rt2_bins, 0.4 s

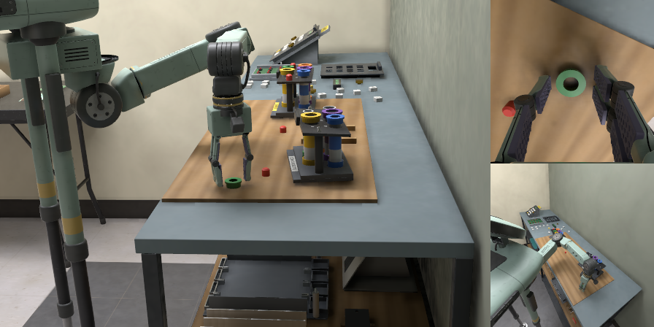R 403 -382 38, 0 0 -100, -97 23 0, 51. Base. Camera -180 -1604 502, 43 85 -31, 89 -46 -5

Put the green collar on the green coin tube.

0 128 128 127 128 128 128 253 128 128 128
